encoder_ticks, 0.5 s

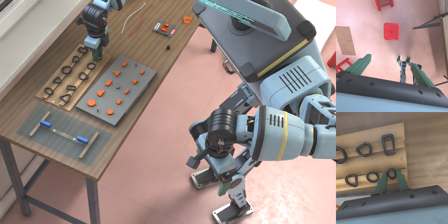R joints 123 73 -110 106 -95 72 -99, 458 -427 27, -1 0 -100, -74 -67 0, 25. L joints 12 123 33 112 122 -87 36, 429 364 306, 0 0 -100, 0 -100 0, 110. Torso joints 338. Base. Camera 919 911 1456, -32 -53 -78, -89 44 7
3453,2879,792,3251,973,2869,922,25,2182,3442,2429,3318,3433,1053,2457,110,338,0,0,2048

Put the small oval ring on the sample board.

3468,2888,807,3264,981,2896,980,16,2182,3442,2429,3318,3433,1053,2457,110,338,0,0,2048
